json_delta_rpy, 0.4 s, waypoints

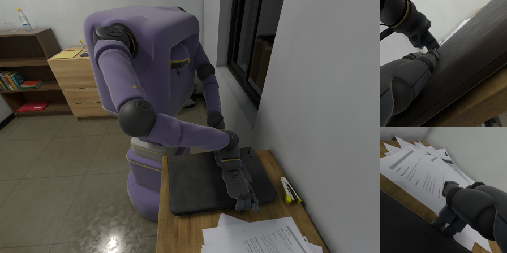R 567 -414 17, 14 -19 -97, 42 -88 23, 0, tips 44 84 67, 26 40 107, 7 40 107. L 471 -252 -25, 24 -37 -90, -52 74 -44, 25, tips 46 -90 63, 26 -130 84, 7 -130 84. Camera 551 -751 569, -31 73 -61, 93 38 -3

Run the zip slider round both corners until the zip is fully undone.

{"right": {"position": {"x": 34.7, "y": 23.9, "z": -0.6}, "rotation": {"roll": 0.2, "pitch": -1.0, "yaw": 0.5}, "thumb": {"thumb_x": -0.3, "thumb_y": 0.1, "thumb_z": 0.0}, "index": {"index_x": 0.0, "index_y": -4.5, "index_z": -2.8}, "middle": {"middle_x": 0.0, "middle_y": -4.9, "middle_z": -2.4}}, "left": {"position": {"x": -0.2, "y": 6.1, "z": -17.3}, "rotation": {"roll": 2.8, "pitch": 0.7, "yaw": 0.4}, "grip": 0.12, "thumb": {"thumb_x": -1.1, "thumb_y": 0.6, "thumb_z": 1.4}, "index": {"index_x": 0.0, "index_y": 7.2, "index_z": 8.1}, "middle": {"middle_x": 0.0, "middle_y": 8.4, "middle_z": 8.6}}}
